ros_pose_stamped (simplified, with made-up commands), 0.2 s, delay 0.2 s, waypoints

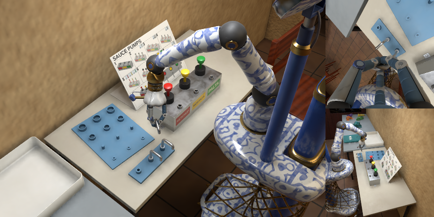R 368 327 1018, -22 33 -92, 23 -90 -37, 0, tips 0 -3 145, 6 5 146, -6 5 144. Base. Camera -317 1070 2153, 45 -53 -72, -77 -64 -1
pose: {position: {x: 0.3681, y: 0.3270, z: 1.0181}, orientation: {x: -0.971, y: -0.133, z: 0.087, w: 0.180}}
gripper: {position: 0.0000}
thumb: {thumb_x: 0.0000, thumb_y: -0.0033, thumb_z: 0.1452}
index: {index_x: 0.0057, index_y: 0.0050, index_z: 0.1459}
middle: {middle_x: -0.0058, middle_y: 0.0047, middle_z: 0.1440}
base: {forward: 0.0000, left: 0.0000, turn_left: 0.000}

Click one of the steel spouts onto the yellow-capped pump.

pose: {position: {x: 0.3603, y: 0.3987, z: 0.9881}, orientation: {x: -0.957, y: -0.159, z: 0.096, w: 0.224}}
gripper: {position: 0.0177}
thumb: {thumb_x: 0.0000, thumb_y: 0.0151, thumb_z: 0.1334}
index: {index_x: -0.0178, index_y: -0.0103, index_z: 0.1261}
middle: {middle_x: 0.0142, middle_y: -0.0083, middle_z: 0.1284}
base: {forward: -0.0004, left: 0.0002, turn_left: 0.001}
